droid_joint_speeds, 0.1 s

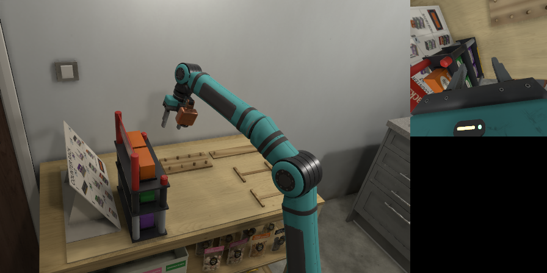R joints -26 15 67 14 93 -161, 715 376 307, -4 26 -97, 13 -96 -26, 58. Camera -411 614 985, 80 -28 -53, -26 -96 10

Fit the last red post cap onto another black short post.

[0.13, -0.08, 0.15, 0.17, -0.12, -0.07, 0.48]
